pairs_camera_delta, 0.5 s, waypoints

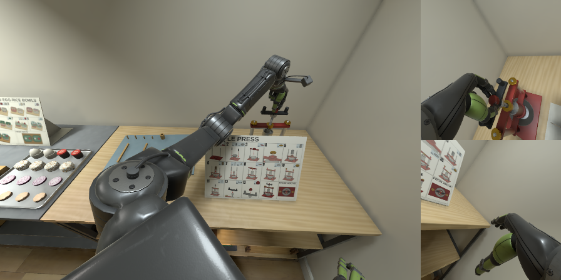R 354 405 409, 46 35 82, 64 -77 -3, 96, tips 15 -12 123, 21 106 124, 4 106 125, -13 107 122, -28 104 102. L 306 -148 657, 0 74 68, -66 51 -55, 23, tips 17 -29 124, 24 -66 125, 7 -68 125, -10 -40 63, -21 -39 58. Base. Head 51 43. Camera 647, 0 -74 -68

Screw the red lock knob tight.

R: position x=+1 y=+1 z=+0 rotation rx=+0.1 ry=+0.1 rz=-0.1 thumb thumb_x=+0 thumb_y=+0 thumb_z=+0 index index_x=+0 index_y=+0 index_z=+0 ring ring_x=+0 ring_y=+0 ring_z=+0 | L: position x=+3 y=+0 z=+0 rotation rx=+0.4 ry=-33.9 rz=-31.0 grip=-18 thumb thumb_x=-2 thumb_y=-3 thumb_z=+0 index index_x=-1 index_y=+3 index_z=+0 middle middle_x=+0 middle_y=+4 middle_z=-1 ring ring_x=+0 ring_y=+0 ring_z=+3 little little_x=+0 little_y=+0 little_z=+2 | base forward=+0 left=+0 turn_left=+0.0 | head pan=-0.2 tilt=-0.1
